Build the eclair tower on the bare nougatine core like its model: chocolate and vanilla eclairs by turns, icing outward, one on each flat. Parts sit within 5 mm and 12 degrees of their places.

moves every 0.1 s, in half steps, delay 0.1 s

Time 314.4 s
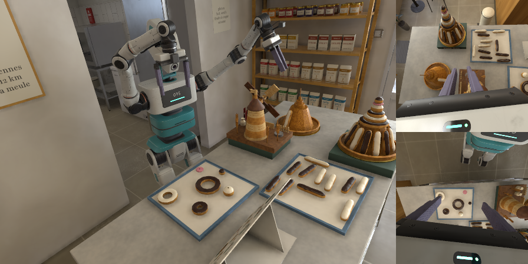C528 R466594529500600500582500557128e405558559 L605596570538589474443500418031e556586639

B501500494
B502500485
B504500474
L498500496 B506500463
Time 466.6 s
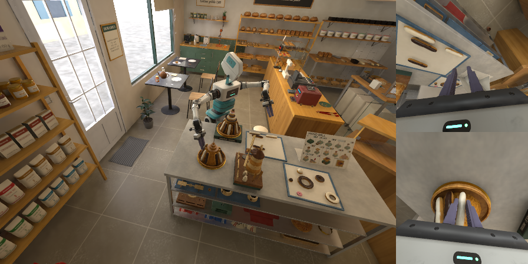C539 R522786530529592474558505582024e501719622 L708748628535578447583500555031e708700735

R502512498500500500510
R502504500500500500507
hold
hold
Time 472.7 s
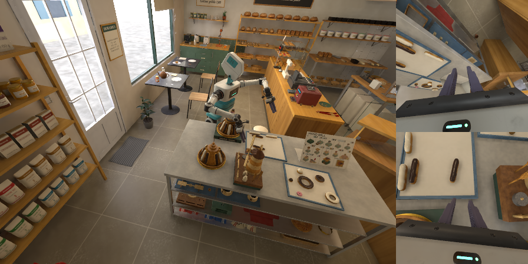C539 R632777556549585481463500407038e533716605 L726748652544578454572500569031e706700757

R629508498488504473500e564498486
R627510498488504475500
R613520497490504479500
R593528495494504483500
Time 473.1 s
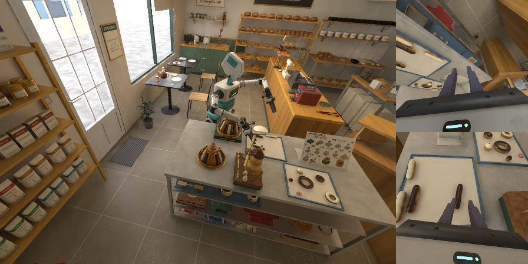C539 R659780555562573473461500408038e548717602 L726748652544578454572500569031e706700757

R565532492495502489500
R541532492497500494500
R521520494
hold
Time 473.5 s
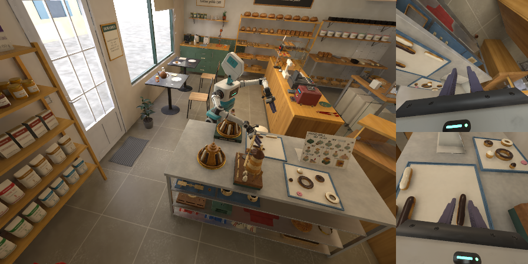C539 R669787554566570471460500408038e557721601 L726748651544578454572500569031e706700757

hold
hold
hold
R503506494500502500500
R505514488
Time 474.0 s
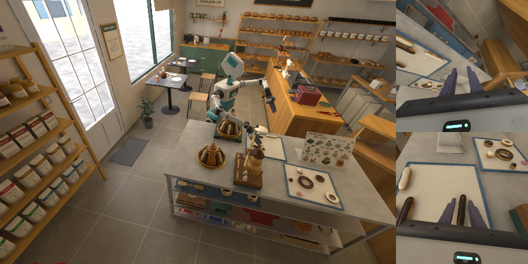C539 R669787553566569471459500409038e558721601 L725748652544578454572500569031e706700757

R507522491
R509526495500500500496
R508526497
R506526497
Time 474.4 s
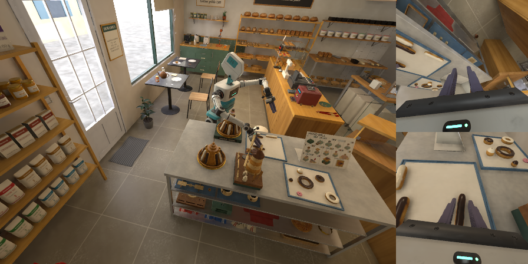C539 R671792552566569471459500409038e561724602 L726748652544578454572500569031e706700757

R504520498
R502512500500502500496
hold
R500502500500500500496
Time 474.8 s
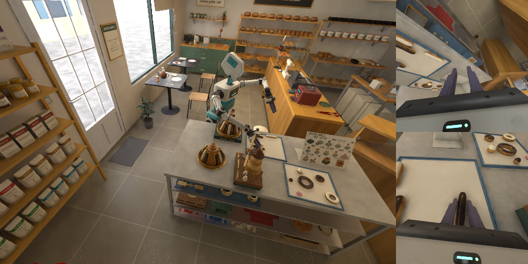C539 R671795551566569470458500409030e562725602 L726748652544578454572500569031e706700757

hold
R498502498500500500496
hold
R500502498500500500496
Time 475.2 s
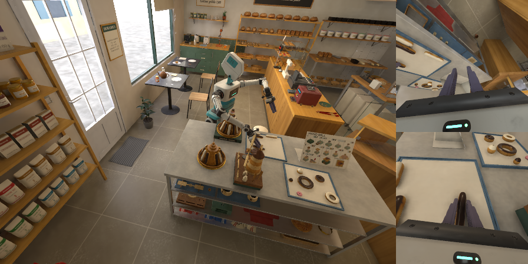C539 R671795551566569470459500409026e562726602 L726748652544578454572500569031e706700757

hold
R500502500500500500496
hold
R500500500
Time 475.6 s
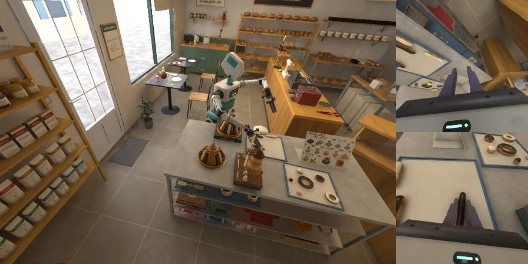C539 R671795551566569470459500409024e562726602 L725748652544578454572500569031e706700757

R500484500500500502496
R498464500
R486442501502496504500
R466434503505492511500
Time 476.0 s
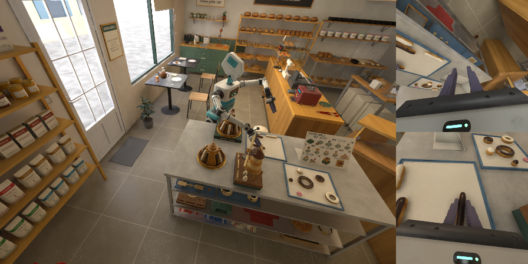C539 R670788551565571471460500409023e560722602 L726748652543578454572500569031e706700757

R427448503510484525500
R391470504514476540500
R375484502516472548500
R372488498513472551500e506470503
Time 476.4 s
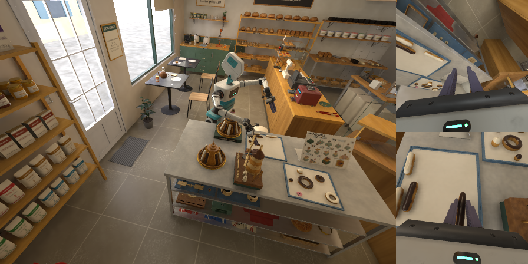C539 R649780552548587487474499403023e554717602 L725748652544578454572500569031e706700757

R372488492509468553500e524468502
R373486486507464553500
R373484482503458551500
R372482478500454546500
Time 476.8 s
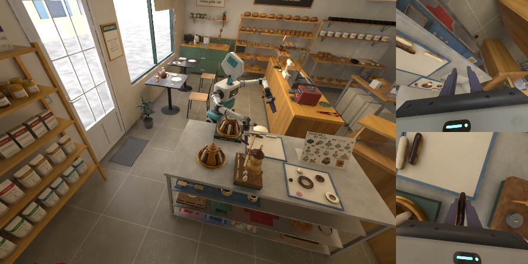C539 R622777549514599500501500400023e558711602 L726748652544578454572500569031e706700757

R370484478494450542500
R370486478493448535500
R369488480491446531500
R370490478487446529500
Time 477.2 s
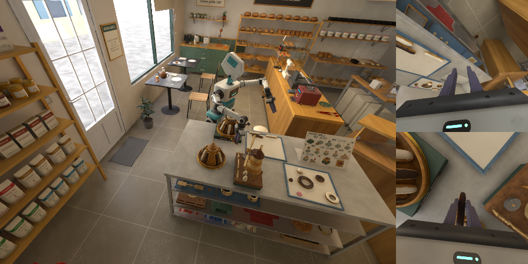C539 R594774545488599495539500408023e549709603 L726748652543578454572500569031e706700757

R370496476485446527500
R376502476486446523500
R390510476486452519500
R408518477487462515500
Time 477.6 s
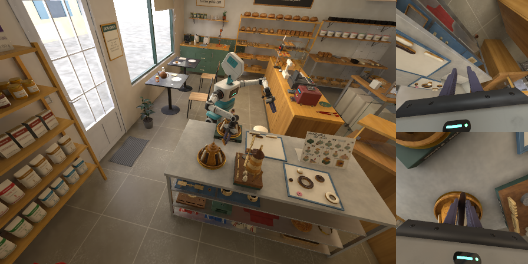C539 R567774540478595476572500431023e527712607 L725748652543578454572500569031e706700757

R434528480491474509500
R459532484493486505500
R483520490
R496506498500498500500
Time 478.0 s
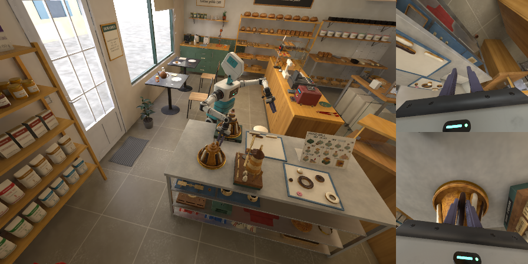C539 R557779536477592468580500441023e519716610 L725748652543578454572500569031e706700757

R500500500
R500500500500500500500
hold
hold
R498516496504498504500
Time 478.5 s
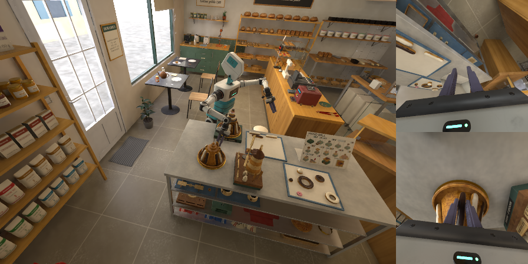C539 R557780536477592469581500441023e519716610 L725748652544578454572500569031e706700757

R495532491505498509500
R495536493503498506500e517492494
R496530498e506498497
R498518498e500502500
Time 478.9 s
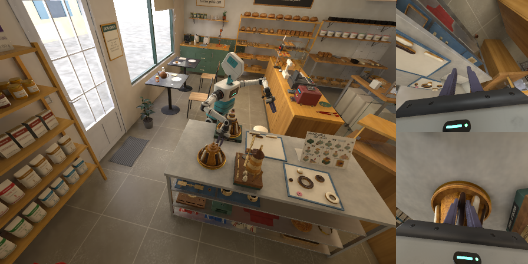C539 R556786535473592471581505442023e522716609 L726748651543578454572500569031e706700757

R496512498500500500510
R498506500500500500508
hold
hold
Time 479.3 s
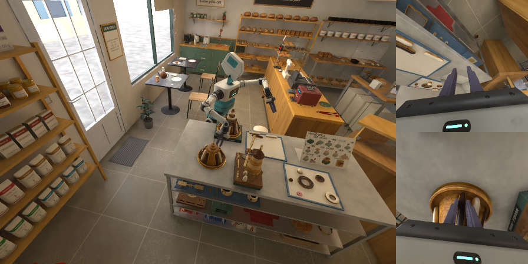C539 R556788535473592471582505442023e522716609 L726748652544578454572500569031e706700757

hold
hold
R500500500
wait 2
R505484507
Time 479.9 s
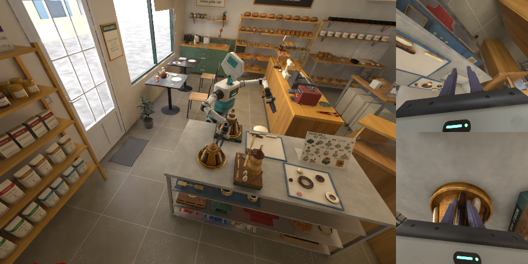C539 R555788535473592471581505442031e522716609 L725748652544578454572500569031e706700757

R515468515
R526450527500500498500
R537436536498502496500
R560430544496502496500
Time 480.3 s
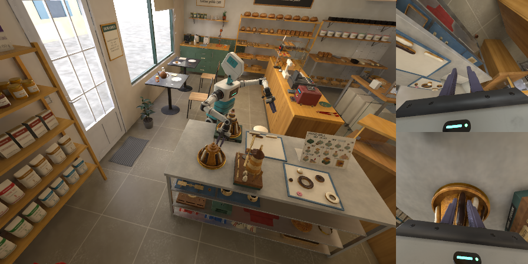C539 R559780539475592470582504442031e521715610 L726748652544578454572500569031e706700757

R582430550496502496500
R596434551498502496500
R602440550e562456484
R604444548e576450485
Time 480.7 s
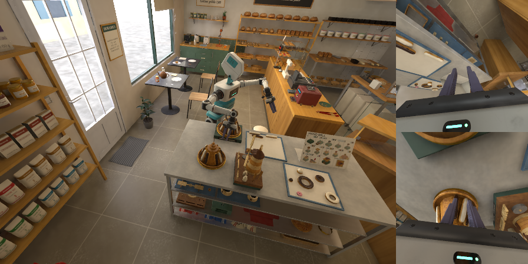C539 R578765550477592468581500441031e530708607 L726748652544578454572500569031e706700757

R606444548
R606444548
R606446546
R604446546500500500500
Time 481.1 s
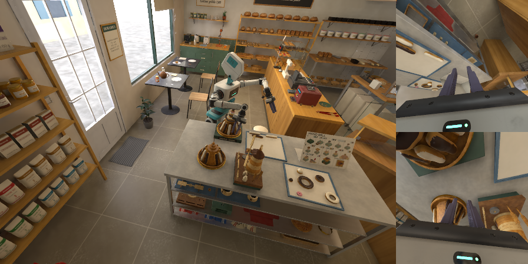C539 R601753560477592469581500441031e548698605 L725748652544578454572500569031e706700757

R606446546
R606446548e600450527
R604446548e601448540
R598446543e598462543
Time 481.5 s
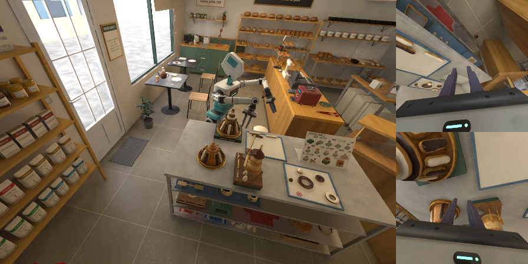C539 R624741570477592469580500441031e571688611 L726748651544578454572500569031e706700757

R589454538
R573464531
R554472523
R529484513
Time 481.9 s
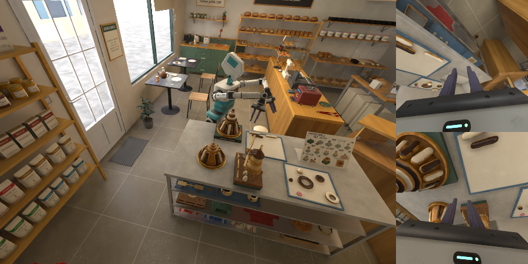C539 R642731578477592469580500441031e588685620 L726748652544578454572500569031e706700757

hold
hold
hold
hold
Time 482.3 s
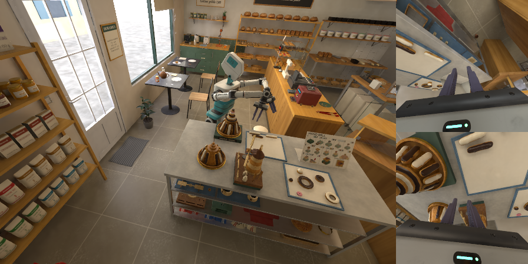C539 R644730579477592469581500441031e589685620 L725748651544578454572500569031e706700757

B500500508
B501500521
R502500502 L502500502 B502500535
R506500503 B502500548
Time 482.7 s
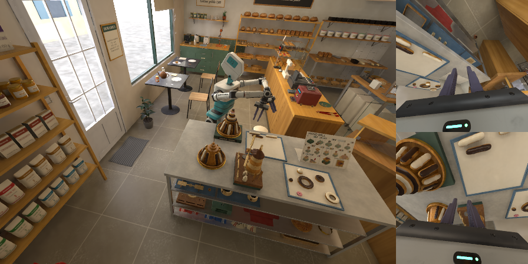C539 R650730581478592468583500444031e596685620 L729748657545578456569500572031e705700763

L502500502 B502500559
L500500502 B502500566
R500498502 L500500502 B503500571
B503500572
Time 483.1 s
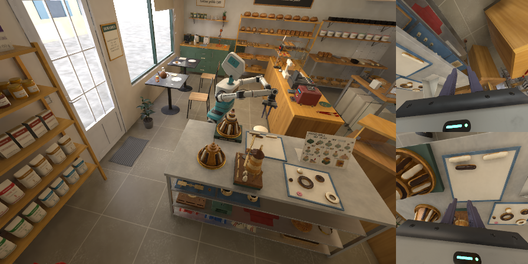C539 R678730596484592464592500460031e619685625 L741748685553578465555500584031e698700786

R502500500 B503500570
B503501565
B502501558
B502500547
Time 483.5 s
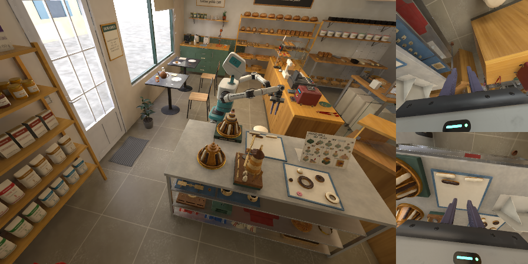C539 R706730618492592462598500480031e641685633 L749748718559578477537500593031e686700807

R498500498 B501500534
R496500496 B501500519
L500500496 B502500506
R498500498 B512500500
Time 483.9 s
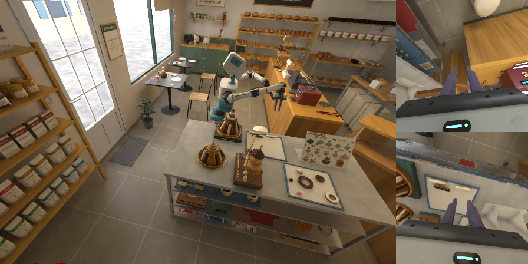C539 R716730629496592461599500489031e648685637 L750748732560578482528501596031e681700813

B526500499
B541500500
L506506499 B551500501
B557500501
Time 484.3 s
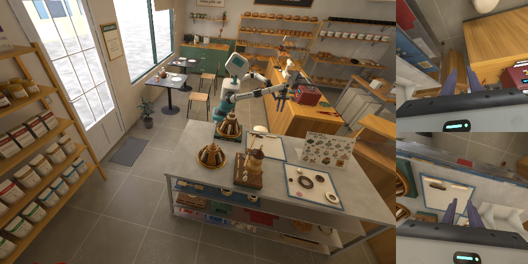C539 R728730626496592461599500489031e663685633 L763748729561577482528500596031e697700810

B558500501
B554500501
B545500501
B533500501
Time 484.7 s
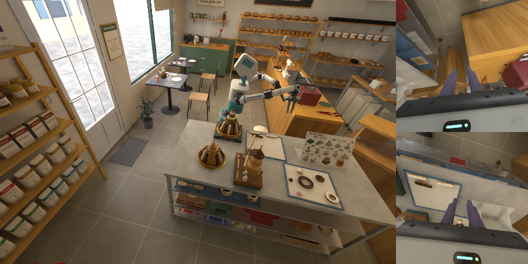C539 R753730622496592461599500489031e687685629 L787749725560578482528500596031e720700806

B519500500
L496496502 B506500498
B499500494
B498500486
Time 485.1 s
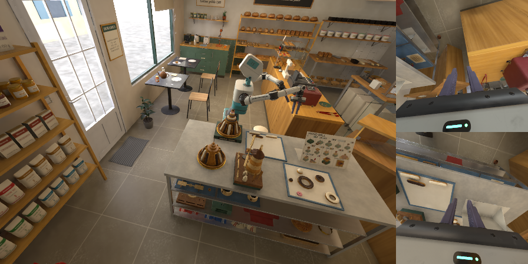C539 R759730620495592461599500489031e691685628 L794748723560578482528500596031e725700804

B499500478
R500502496 L502502496 B500500470
B501500463
B501500455
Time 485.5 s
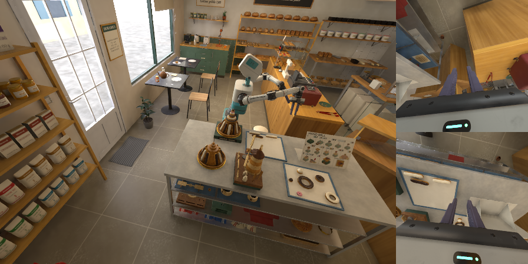C539 R751730611493592462598500481031e682685623 L793748711559578478535500594031e731700796

R500500498 B500500449
L500500498 B500500443
B500500438
R498500500 B500500432
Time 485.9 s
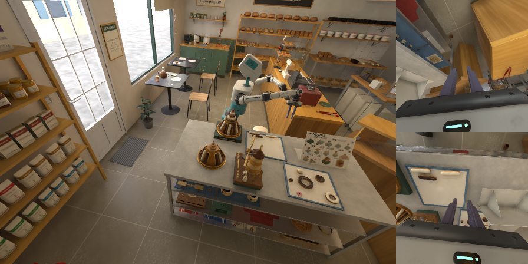C539 R731730593487592463594500466031e664685616 L789748685555578468550500587031e742700777

B500500428
B500500425
L498500500 B500500422
R498500500 B500500419
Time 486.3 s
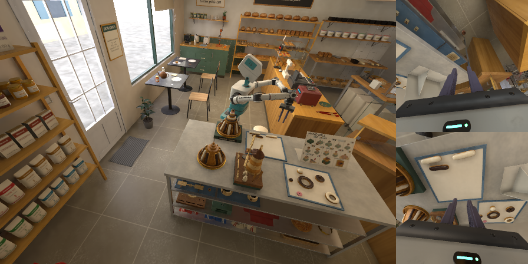C539 R699730574479592467584500446031e638685611 L776748651546578457568500574031e751700751

B500500418
B500500417
L500498500 B500500417
B500500418
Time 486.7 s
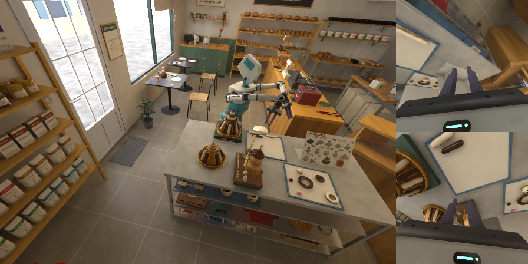C539 R659730561472592473568500427031e609685612 L753748616534578447584500554031e754700719

B500500420
B500500422
B500500426
B500500429
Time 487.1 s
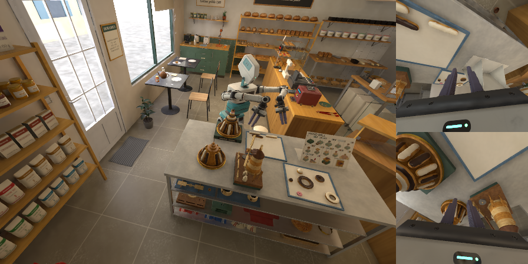C539 R619730559466592481548500412031e583685621 L724748590520578440595500533031e750700690

B500500434
B500500439
R502500500 B500500444
L502500500 B500500450
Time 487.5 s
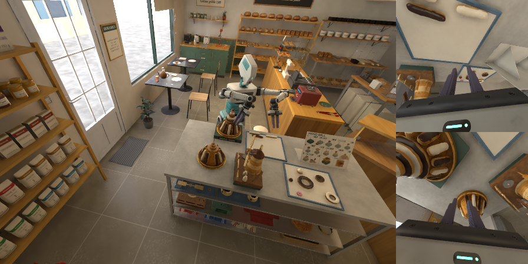C539 R587730564463592488530500405031e565685631 L696748574508578438599500513031e741700668

B500500457
R502498498 B500500465
L502500502 B500500472
R502500500 B500500480
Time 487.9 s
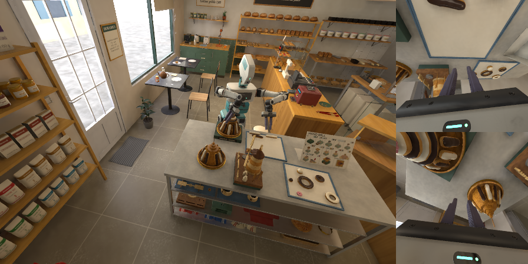C539 R568730571462592493518500402031e556685639 L677748567501578437600500501031e734700656

L502500500 B500500487
R502500500 L504500500
hold
hold
